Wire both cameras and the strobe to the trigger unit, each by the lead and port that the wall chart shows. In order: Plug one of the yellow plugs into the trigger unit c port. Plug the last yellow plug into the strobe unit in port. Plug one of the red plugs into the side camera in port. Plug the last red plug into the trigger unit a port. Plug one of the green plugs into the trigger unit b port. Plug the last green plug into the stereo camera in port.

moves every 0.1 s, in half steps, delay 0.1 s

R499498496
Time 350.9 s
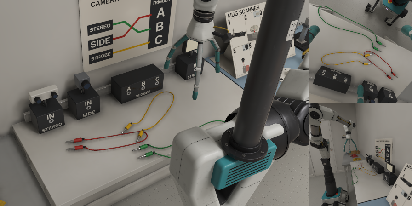C540 R540668486500600500413500451175t500404700i583548700m417548700e626579473

R497500496t500506500i495497500m505497500
R496502499t500512500i490494500m510494500
R494504499t500512500i490494500m510494500
Rt500511500i491495500m509495500
Rt500511500i490495500m510495500
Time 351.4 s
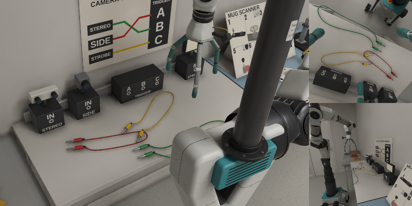C540 R540669486500600500413500451153t500417700i572541700m428541700e626579473

Rt500511500i491495500m509495500
Rt500511500i491495500m509495500
Rt500511500i491494500m509494500
Rt500511500i491494500m509494500
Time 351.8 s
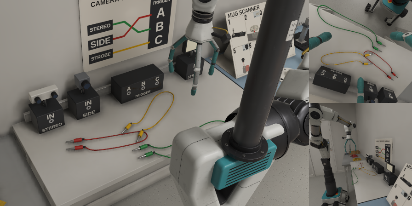C540 R539669486500600500413500451129t500430700i562536700m438536700e626579473

Rt500511500i490494500m510494500
R499496494t500511500i490495500m510495500
R499494494t500511500i490495500m510495500
Rt500512500i490494500m510494500
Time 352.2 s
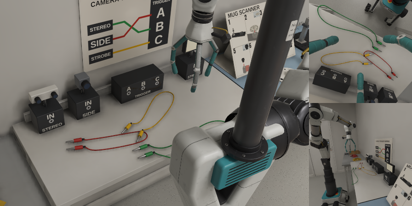C540 R539669486500600500413500451096t500447700i547527700m453527700e626579473

Rt500512500i490494500m510494500
R497498496t500512500i490494500m510494500
Rt500512500i489494500m511494500
Rt500513500i489494500m511494500
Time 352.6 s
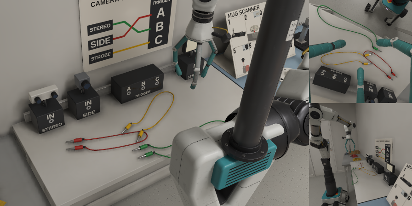C540 R539668486500600500413500451069t500461700i536521700m464521700e626579473

Rt500511500i489494500m511494500
Rt500506500i495497500m505497500
R500496498t500503500i495497500m505497500
R504496501t500505499i495497499m505497499
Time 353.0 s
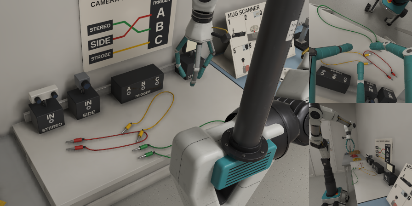C540 R539669486500600500413500451040t500475700i524514700m476514700e625579473

R511492506502498500500t500501500i499499500m501499500
R522490513504498501500t500499500i499499500m501499500
R531486520504496501500e540510484
R542484524504494501500e547512479
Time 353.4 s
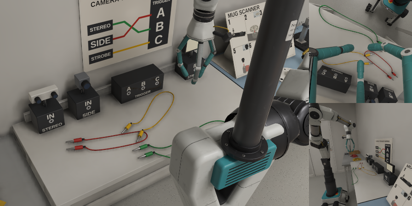C540 R541668487500600500413500451034t500477700i521512700m479512700e627579473

R551480529504494501500e555514476
R559480532507492503500e565522472
R568478534507490503500e572528469
R574480535507488503500e576536466
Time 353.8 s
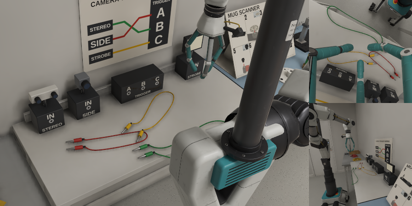C540 R548665492498600503415500448034t500477700i520511700m480511700e635581469

R580482535505486503500e580544464
R584488534505482505500e581554462
R585492530503480506500e583564463
R584500524503476508500e581574464
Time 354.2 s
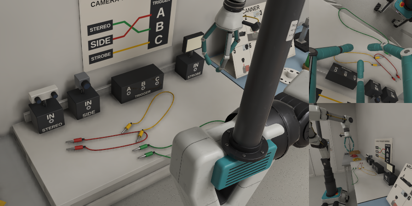C540 R561663499495600505419499441034t500477700i520511700m480511700e648587463

R582508520501474508500e578584468
R575518515501470510500e572596471
R565528515501466510500e564608480
R553542516500462512500e555624490
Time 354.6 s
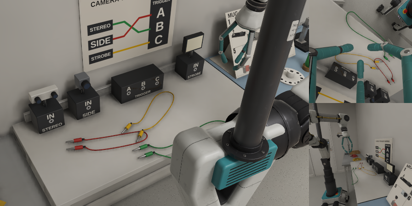C540 R575664503488599505428495430034t500477700i520511700m480511700e661600457

R537558521498458514500e541638504
R520574525498456516500e525652517
R497590531499456518500e507656531
R471604535499456518500e482662545
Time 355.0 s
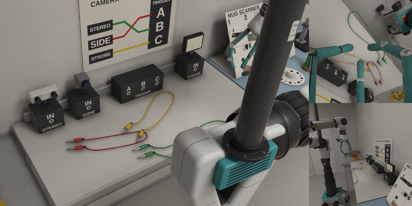C540 R582672506479598501447489416034t500477700i520511700m480511700e668620457

R445612537498456516500e464658554
R420618536498454514500e443644563
R399616529500452512500e427626566
R382612520501448510500e411612570
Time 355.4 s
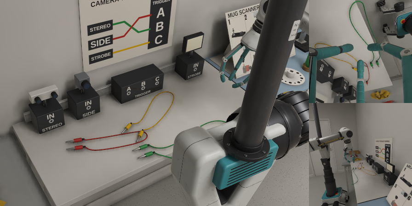C540 R575690512470595492471483406034t500477700i520511700m480511700e664647465

R366606510503446508500e399598570
R355596502505442505500e385584572
R348586495509440503500e379568569
R344574487512440500500e372552566
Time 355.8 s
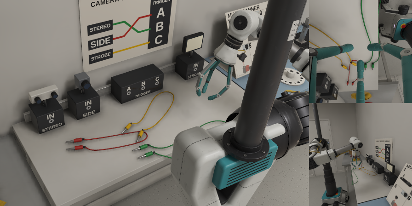C540 R552710514469593482505483402034t500477700i520511700m480511700e642668480

R345562481514440500500e370536562
R349550476518440497500e369522556
R356540473519440495500e368510550
R366530472521440493500e371500544
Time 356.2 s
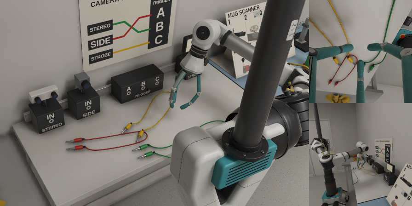C540 R530720512475595479535488407034t500477700i520511700m480511700e625672488

R376524472521444491500e376490539
R389518472521448491500e383484532
R399512475523452491500e393478526
R412506477523454491500e402476519
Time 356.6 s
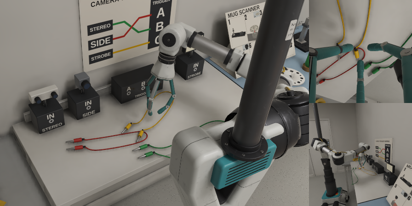C540 R510725508486598483563495422034t500477700i520511700m480511700e603671495

R424502481521460491500e413474515
R435500485519464491500e425472511
R446498488517470491500
R456498490515476492500
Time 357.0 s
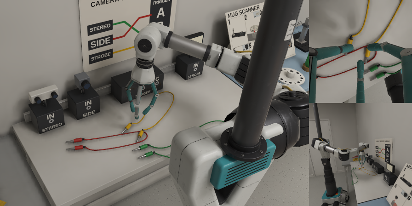C540 R497727506495600492579499439034t500477700i520511700m480511700e588667498

R466496491511482494500
R477498493508486497500
R485496494
R493498497504496499500
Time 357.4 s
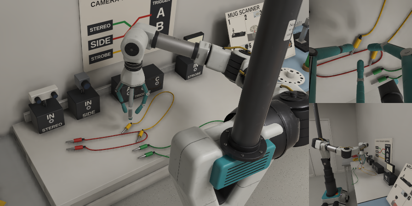C540 R491727505499600499586500449034t500477700i520511700m480511700e580665498

hold
hold
hold
R497514496500498500500
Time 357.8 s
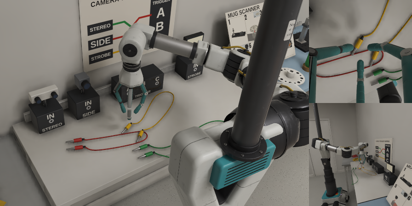C540 R491727505500600500587500451034t500477700i520511700m480511700e579664498

R497534496
R495558497500496498500
R493572497500496498500
R495570497
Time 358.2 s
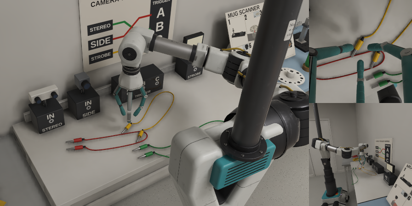C540 R490731505500600500588500452034t500477700i520511700m480511700e579666498

R497558496500498500500
R500538498
R500524498
R500512498
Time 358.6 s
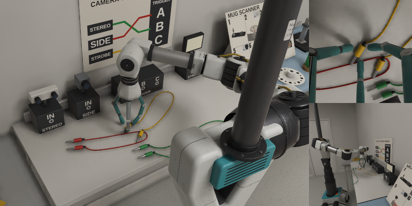C540 R490742505501600500588499453034t500477700i520511700m480511700e578670496

hold
hold
hold
R500500498
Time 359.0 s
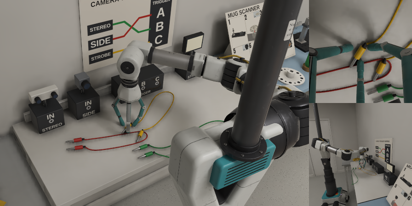C540 R490743505500600500588500453034t500477700i520511700m480511700e578671496

R500502498
hold
hold
hold
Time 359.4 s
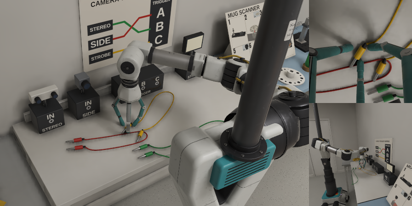C540 R490743505500600500588500453034t500477700i520511699m480511700e578671496

hold
hold
R503500495i500501500
R507500493t500503500i498499500m502499500
